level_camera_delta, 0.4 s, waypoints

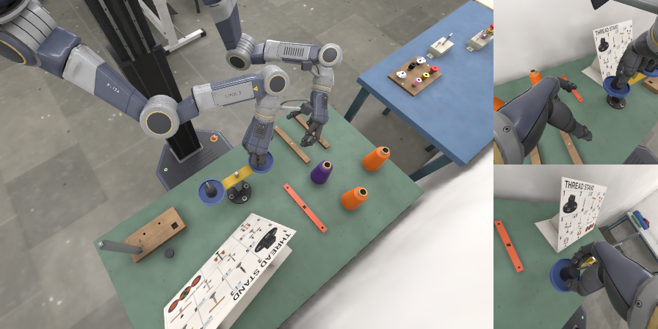R 36 687 330, 0 100 0, -35 0 -94, 35, tips 15 21 125, 24 71 126, 6 71 126, -10 41 58, -22 41 53. L 159 697 430, -57 79 -23, -38 0 93, 96, tips 15 11 124, 24 -103 125, 6 -104 125, -10 -40 66, -22 -39 60. Base. Camera 900, -1 92 40, 100 1 0

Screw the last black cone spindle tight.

R499501500500400500505t500498500i500502500m500502500r500500508l501499505 L499500499500500500500t500499500i500498500m500500500r500500500l500500500 B500500500
